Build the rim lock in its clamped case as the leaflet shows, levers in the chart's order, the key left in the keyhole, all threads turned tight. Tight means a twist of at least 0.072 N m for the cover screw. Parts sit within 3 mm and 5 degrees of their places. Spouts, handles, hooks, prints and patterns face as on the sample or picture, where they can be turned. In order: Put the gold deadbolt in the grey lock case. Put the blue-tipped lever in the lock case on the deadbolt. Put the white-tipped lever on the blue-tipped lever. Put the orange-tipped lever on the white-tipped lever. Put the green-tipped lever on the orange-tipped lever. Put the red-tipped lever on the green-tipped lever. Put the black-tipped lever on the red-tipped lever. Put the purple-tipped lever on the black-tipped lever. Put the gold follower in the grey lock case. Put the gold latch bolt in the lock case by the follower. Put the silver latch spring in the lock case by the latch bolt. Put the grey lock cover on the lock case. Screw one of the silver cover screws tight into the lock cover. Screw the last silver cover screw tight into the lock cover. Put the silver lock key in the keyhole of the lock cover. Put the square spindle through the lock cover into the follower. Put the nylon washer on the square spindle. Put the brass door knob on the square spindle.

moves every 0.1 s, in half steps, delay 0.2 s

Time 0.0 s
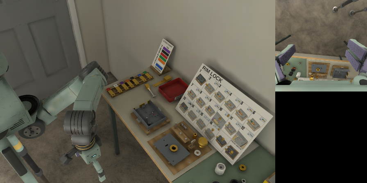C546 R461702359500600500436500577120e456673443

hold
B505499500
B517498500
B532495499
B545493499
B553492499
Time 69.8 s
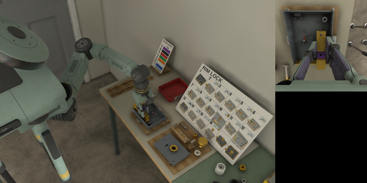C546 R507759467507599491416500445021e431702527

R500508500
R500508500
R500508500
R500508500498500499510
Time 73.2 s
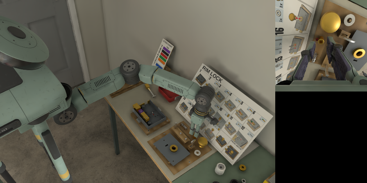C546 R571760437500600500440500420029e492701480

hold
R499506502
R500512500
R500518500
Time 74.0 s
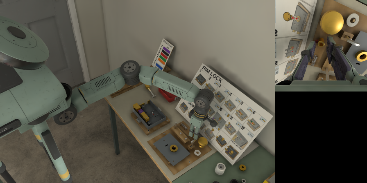C546 R571765437500600500439500420029e492703481

hold
R500500500500502500479
hold
hold
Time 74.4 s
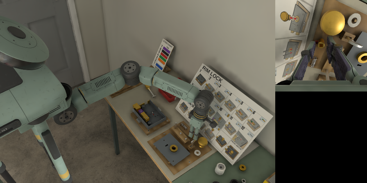C546 R571766437500600500439500421029e492704481

hold
hold
hold
hold
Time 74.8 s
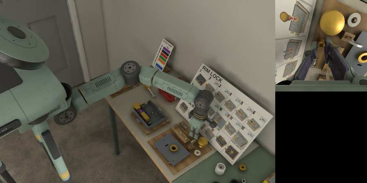C546 R571766437500600500439500421016e492704481

hold
hold
hold
R500490500
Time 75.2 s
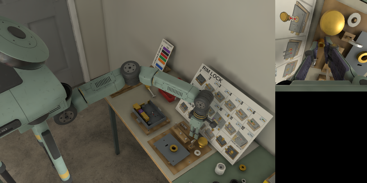C546 R571766437500600500439500421016e492704481

R500478500
R500456500
R497440503
R480432511500502500500
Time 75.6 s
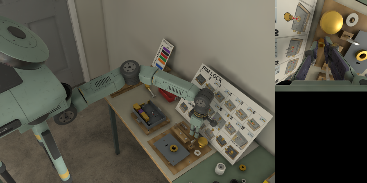C546 R571761437500600500439500421016e492702480

R460440522500506500500
R439456537499512502500
R421478547499516502500
R407488556499516502500
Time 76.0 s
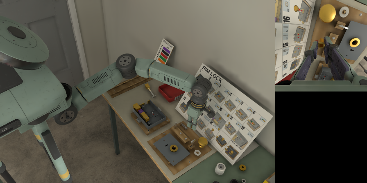C546 R563748442500600500435501424016e485694488

R398488561499518502500
R396488560499520502500
R399490559499520502500
R402490556501518503500e411500562
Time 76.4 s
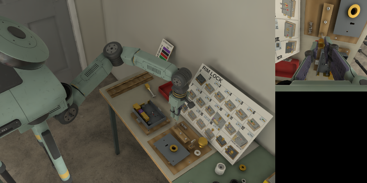C546 R542745455501600500425501434016e467690506

R408492554501516503500e415506553
R422506545499514502500
R439520537499512502500
R462534523
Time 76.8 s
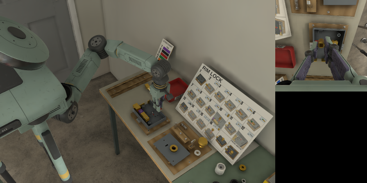C546 R522744466501600500418501443016e448691518

R483538510
R492534503499502502500
R497520501
R500508500
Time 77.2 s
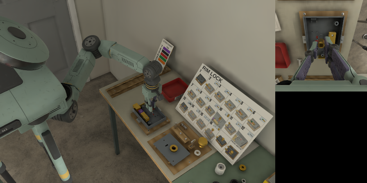C546 R517752469500600500416500446016e443695522

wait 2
R500500500
R502504501
R502508501
R502508501
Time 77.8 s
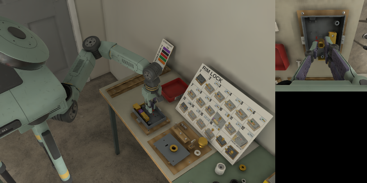C546 R517753469500600500416500446016e443696522

R500508500
R500510500
R500510500
R500510500
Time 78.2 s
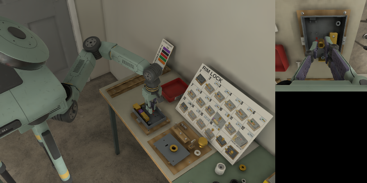C546 R517755469500600500416500446016e444697522

R500508500
R500508500
R500508500
R500510500
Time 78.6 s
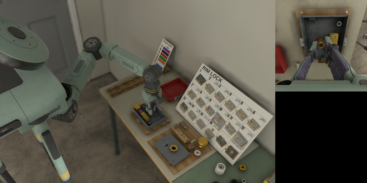C546 R517757469500600500416500446016e444698522

R500510500
R500510500
R500508500501500498500
R500508500
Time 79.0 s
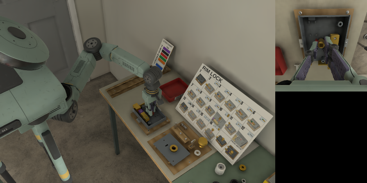C546 R517759469500600500416500446016e444699523

R500506500
R500504500
hold
hold
